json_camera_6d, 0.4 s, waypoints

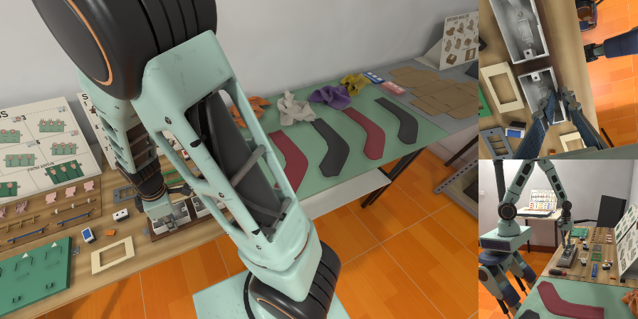R -212 194 669, 0 65 76, 42 69 -59, 17. Base. Camera 687, 0 -65 -76
{"arm": {"position": [-0.212, 0.194, 0.669], "rotation": [0.908, -0.322, 0.270, 0.420, 0.690, -0.589], "gripper": 0.017}, "base": [0.000, 0.000, 0.000]}

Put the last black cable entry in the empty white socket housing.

{"arm": {"position": [-0.211, 0.178, 0.653], "rotation": [0.908, -0.321, 0.269, 0.419, 0.691, -0.589], "gripper": 0.020}, "base": [0.000, 0.000, 0.000]}
